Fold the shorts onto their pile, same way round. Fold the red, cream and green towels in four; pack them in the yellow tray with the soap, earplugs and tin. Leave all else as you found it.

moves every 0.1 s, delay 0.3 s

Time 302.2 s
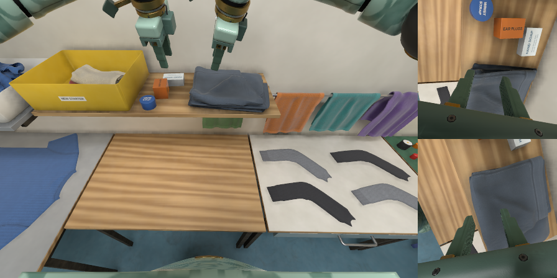C548 R507552368481592534511468594041e571511302 L470552371502595531511469594041e422514301 E500548

B498491499
hold
hold
hold
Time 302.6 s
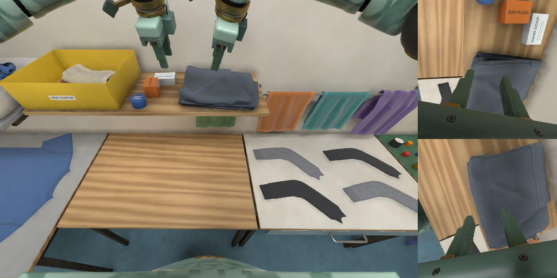C548 R507552368481592534511468594041e571511302 L470552371502595531511469594041e422514301 E500548

hold
hold
hold
hold
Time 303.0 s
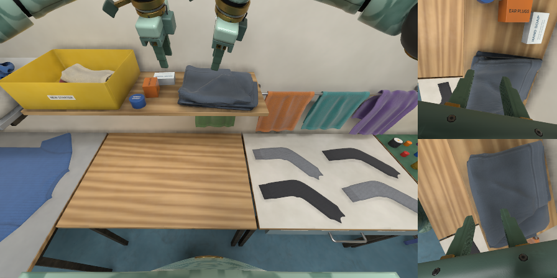C548 R507552368482592534511468594041e572511302 L470552371502595531511469594041e423514301 E500548

hold
R504500497500500499519 L495500496500499500519
R510501493499499497500 L491501491
R517502489499499495500 L486501486499498500500
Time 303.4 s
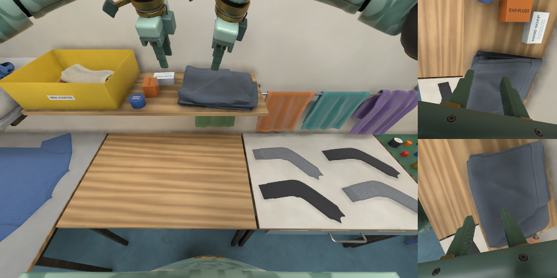C548 R507552368482592534511468594041e572511302 L470552371502595531511469594041e422514301 E500548

R522503486498498494500 L482502482499496499500
R526504484497498492500 L478503479498495499500
R529504482497498491500 L477504477498495500500
R531505481498498491500 L480505476498495500500
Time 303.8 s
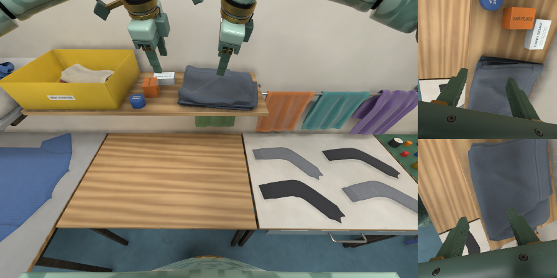C548 R514553364487594532508469595060e577510301 L465553366501595530508470595060e414515298 E500548

R532506480497498491500 L483506477498495500500
R530506481 L487506478
R528506482499499498500 L489506479
R529508481 L490507479499500500500
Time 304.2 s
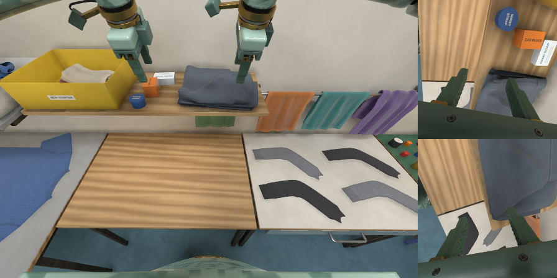C548 R527555356498596528501472596060e586507297 L456555356500596528500472596060e403516293 E500548

R529508481499500499500 L490508480
R528508481 L491508480
R527508481 L492509481499500500500
R527509481499500500500 L493509481
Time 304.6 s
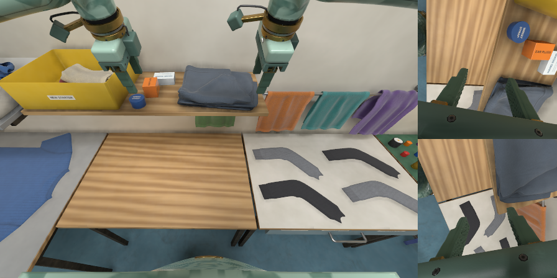C548 R539558348500596528499472596060e598507292 L452558347499596528500472596060e395517289 E500548

R527509482 L495509482499500500500
R525509483499500500500 L497509484
R520508485 L498508487499500500500
R515506489 L498506490
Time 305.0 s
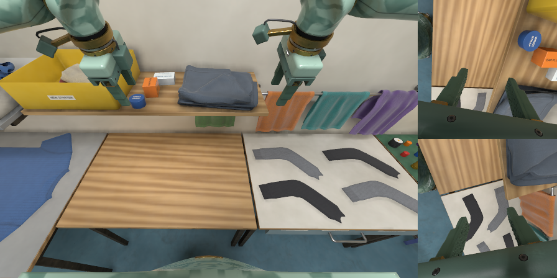C548 R551562341500596527500473596060e610510285 L449562340500596527500473596060e390520285 E500548

R511504492 L499504493
L500502497
R502501498 L500501499
hold
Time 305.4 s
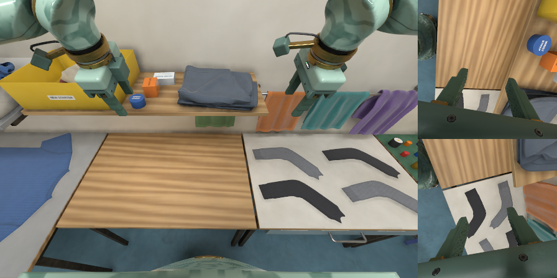C548 R557565336499596526500474596060e617513279 L448565335500596526500474596060e387522283 E500548

hold
hold
R500501500 L500501499
R500504500e500506502 L500504500e500506501
R500508500e500512502 L500508500e500512501
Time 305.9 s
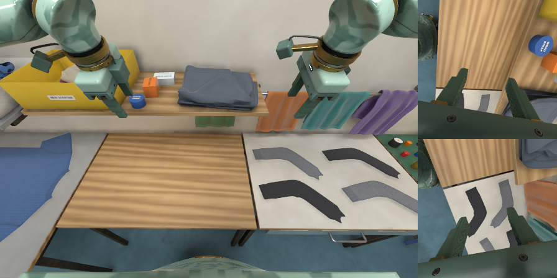C548 R558565335500597526500474597060e617513279 L448565335500597526500474597060e387522283 E500548

R500512500e500515502 L500512500e500516502
R500514500e500517502 L500515500e500518502
R500517499e501520502 L500517500e499520502
R500521499e501522503 L500521499e499523502
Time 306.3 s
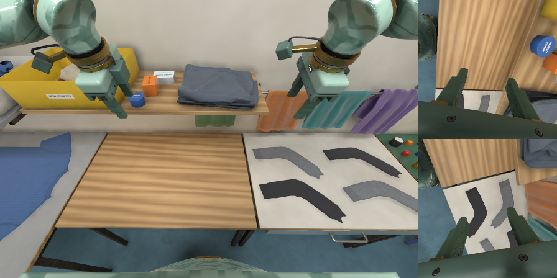C548 R558566335500597526500474597060e617514279 L448566335500597526500474597060e387523283 E500548

R500522500e501522503 L500522499e499523502
R500521500e501521503 L500521500e499522502
R500518500499500500500e500519502 L500518500e499519502
R500518500e500520502 L500517500e499520502
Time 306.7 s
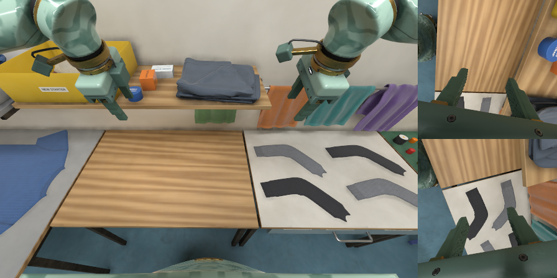C548 R558567334500597526500474597060e618516279 L448567334500596526500474596060e387525283 E500548

R500522499e501524503 L500522499499500500500e499525503
R500520499e502523502 L500521499e499523503
R500520500e501522502 L500520500e499522502
R500521500e501523503 L500521500e499524503
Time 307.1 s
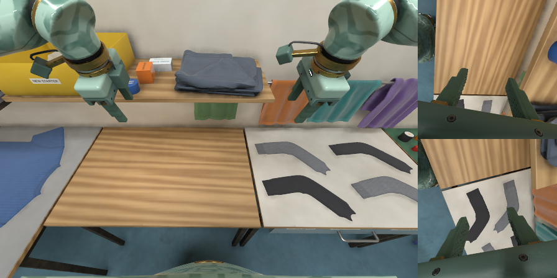C548 R558567333500597525500475597060e618516279 L448567332500597526500474597060e386526283 E500548

R500521500e502524503 L500521500e499525503
R500521500e502523503 L500521500e498523503
R500518500e502520502 L500518500e499520503
R500520499e502522503 L500519499e499522503
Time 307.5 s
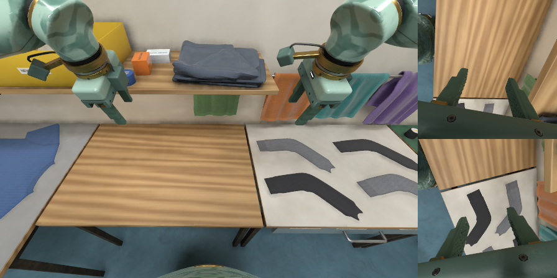C548 R558567331500597525500475597060e619517278 L448567330500597525500475597060e386527282 E500548

R500520499e502522503 L500520499e498522503
R500520500e502521503 L500521500e498522503
R500518500e501520503 L500518500e499520503
R500520499e502523504 L500520499e498522504
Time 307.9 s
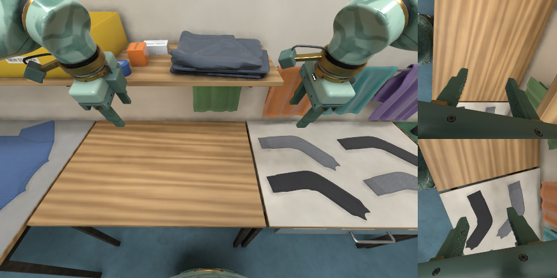C548 R558568329500597525500475597060e620518277 L448567328500597525500475597060e385528281 E500548

R500519499e502522504 L500519499e498521504
R500519500e502520503 L500519500e499521504
R500519500e502521504 L500519500e498521505
R500520500e502523504 L500520500e498523505
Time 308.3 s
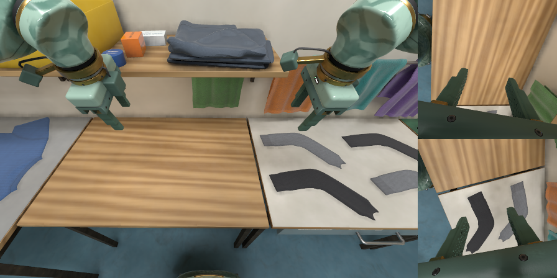C548 R558568326500597525500475597060e621519276 L448568326500597525500475597060e385528280 E500548

R500521500e502524505 L500521500e498524505
R500521500e502523505 L500521500e498523505
R500521499e502523505 L500521499e498523505
R500521499e502523505 L500521499e498524505
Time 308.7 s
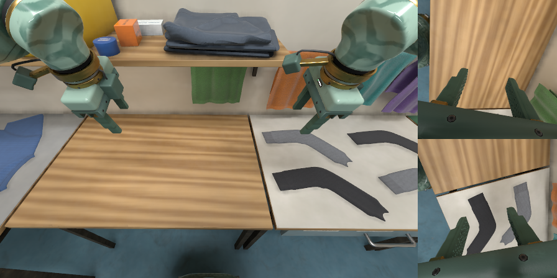C548 R558567323500597525500475597060e621519274 L448567322500597525500475597060e384529278 E500548

R501518500e502521504 L500518500e499521505
R500517500e502519504 L500517500e499519505
R500518499e502520505 L500517499e498520505
R500520499e502523505 L500520499e498522505
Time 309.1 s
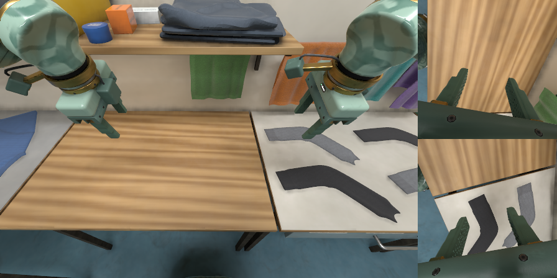C548 R558568319500597525500475597060e622520273 L448568319500597525500475597060e383530277 E500548

R500517500e502520505 L500518500e498520505
R500518500e502521505 L500518500e499521506
R500519499e502522505 L500518499e499521506
R500520499e502522506 L500519499e498521506
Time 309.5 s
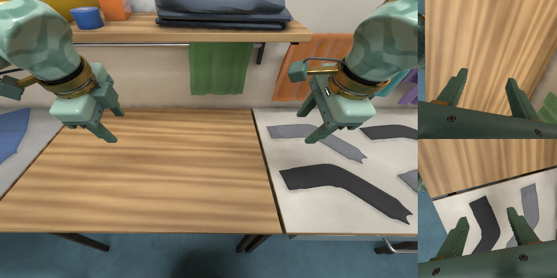C548 R558567316500597525500475597060e623521271 L448567315500597525500475597060e383530275 E500548

R501520500e502523506 L500520500e498523507
R501521500e502525507 L500522500e498525508
R500522500e502526507 L500522500e498526508
R500522499e502526508 L500522499e498526508
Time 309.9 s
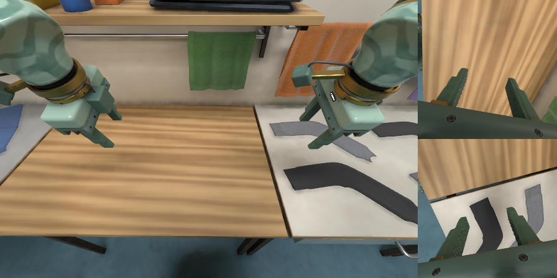C548 R558567311500597525500475597060e624521269 L448567311500597525500475597060e382531274 E500548

R500521499e502526508 L500521499e498526508
R500519499e502525507 L500519499e499524508
R500516499e502521507 L500516499e499521507
R500513498e501519506 L500513498e499518507
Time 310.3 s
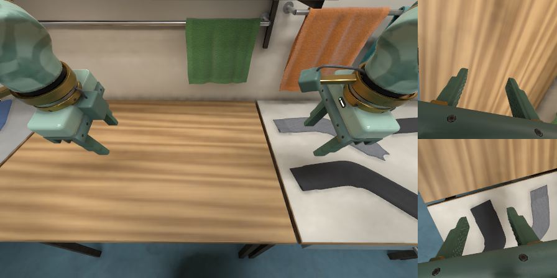C548 R558566306500597525500475597060e625522267 L448566305500597526500474597060e381531272 E500548

R500510499e501516506 L500510498e499515506
R500507499e501511504 L500507499e499510504
R500503498501500500500e500506502 Le499505502
L500500499501500500500
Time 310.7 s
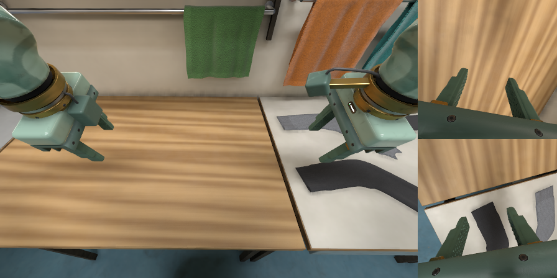C548 R558564301500597525500475597060e626523265 L448564301500597526500474597060e381531270 E500548

hold
R500500500
hold
hold
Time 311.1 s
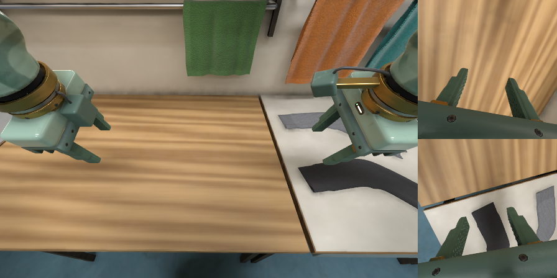C548 R558563300500597526500474597060e626523264 L448563300500596526500474596060e381531270 E500548

L500500499 E500489
E500465
E500436
E500416
E500418
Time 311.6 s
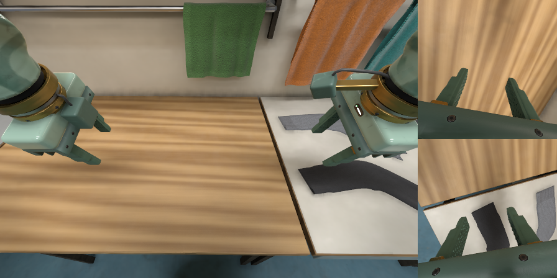C546 R558564300500597526500474597060e626524264 L448564299500596526500474596060e381532269 E500545

E500440
hold
hold
hold
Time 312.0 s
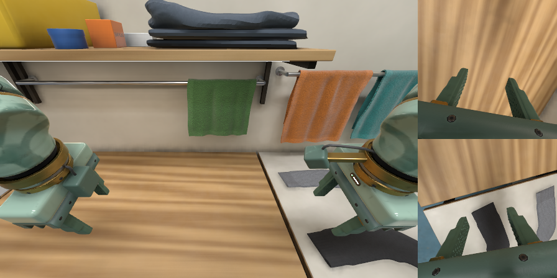C527 R558572298499597526499474597060e626532262 L448572297500596526499474596060e381540267 E500527

hold
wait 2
R500502502500501501500 L501501502501503500500
R499504505501501502500 L501503505502505500500
R499506509502502504500 L502506509503508500500
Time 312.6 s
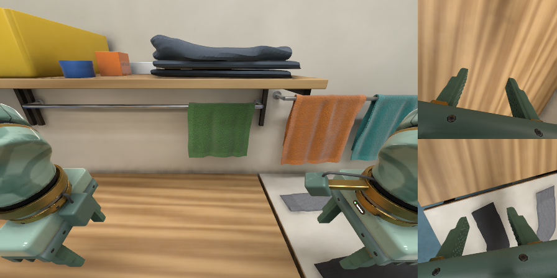C524 R558573298499597526499474597060e626533262 L448573297500596526499474596060e381541267 E500524

R498507512502503505500 L503507512504511500500
R498509515503504506500 L504508515505514500500
R497510517504504507500 L504509517505516501500
R497510517503505508500 L504510518506517501500
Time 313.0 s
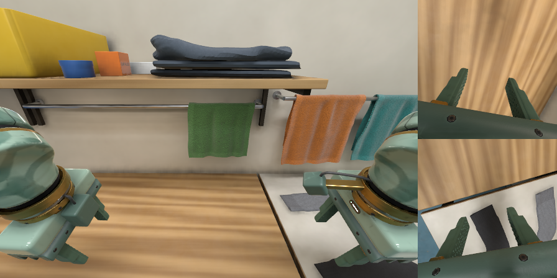C524 R558575301496596528503473596060e627536262 L449575300502596529508471595060e380543266 E500524

R498509517503505508500 L505509518506516500500
R498509517504504507500 L505508518506516500500
R497508518504504507500 L505507518506516500500
R497507518503504508500 L505506517506516500500
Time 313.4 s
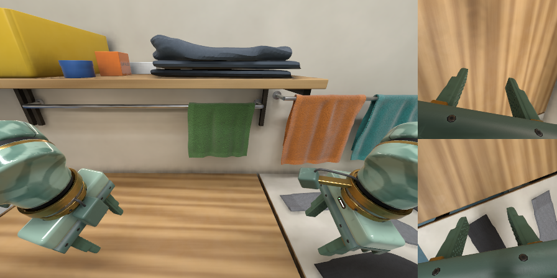C524 R557580308489594532512470594060e628541261 L450579307509593535530464588060e379547265 E500524

R497506518503505508500 L505505517506517500500
R498504518504505507500 L506504517507517500500
R498503518504504507500 L506503518507516500500
R498502518503504508500 L506502518507516501500
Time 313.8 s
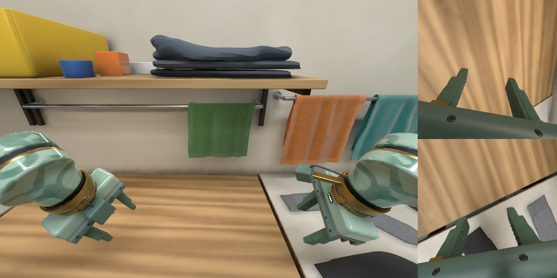C524 R556584316481591537522467592060e629545261 L452582315517590540551457575060e379551265 E500524

R497501517503504508500 L506501517507515501500
R497500517503504508500 L506501517509514501500
R497499518502504509500 L505500518510514502500
R497499518502504510500 L505499518510514503500
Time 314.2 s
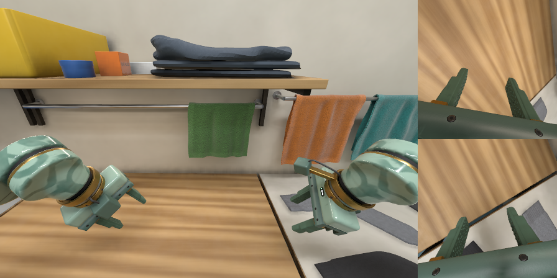C524 R555585324474586543531466588060e629549261 L455584323526586543567452556060e379553265 E500524

R498500518502504510500 L506500518511514503500
R498499518502503509500 L506500518511514502500
R497499517502503509500 L506499517511513502500
R497498518502504509500 L506499518511514503500
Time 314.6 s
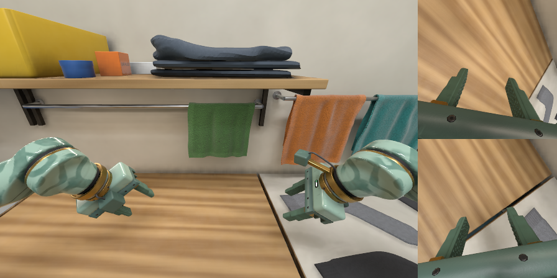C524 R554585332465581547541468585060e628552261 L457584331533581548579448533060e380555266 E500524

R498499518502504509500 L506499518511514503500
R498499518502504509500 L506499518510514502500
R498498519503504509500 L507498518510514502500
R498498519502504509500e497503504 L507498518511513502500
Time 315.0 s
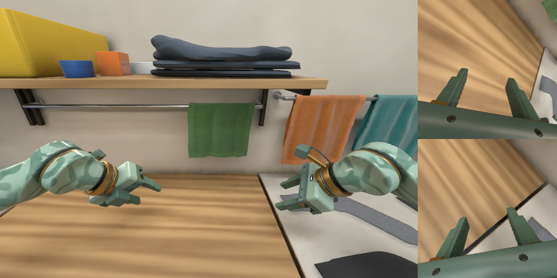C524 R553585340458575551550472582060e628555262 L460584339540575553585449508060e381557267 E500524

R498498519502504509500e497504504 L507498518511513503500
R498497518502503509500 L506498518511513503500
R498497519502503509500 L507498519512513503500e506501506
R499496519501503509500 L507497519512512503500
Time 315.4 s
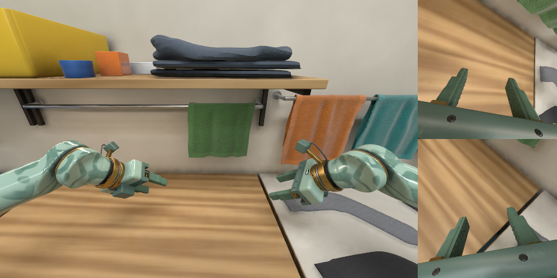C524 R552585348452567556558477578060e626557264 L463584347549568554586452483060e384559269 E500524

R499495519501502508500 L506495520513510503500
R498493520501502508500 L506493520514510503500
R499491520501502508500 L506491521514510504500
R499489519501502508500 L506490521514510504500
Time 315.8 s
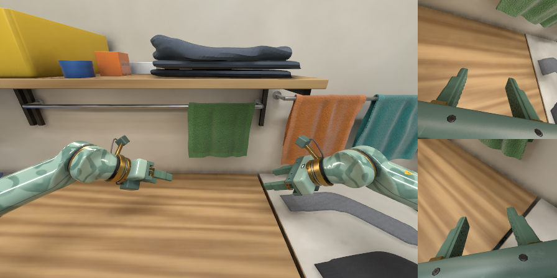C524 R551584356446560559564483575060e624560267 L466583356556562556583462459060e387560273 E500524

R499488520501502508500 L507489521514510503500
R498487521501502508500 L507488521514510503500
R499486521501502508500 L507487521514510504500
R500487518501502507500 L506487519513509503500
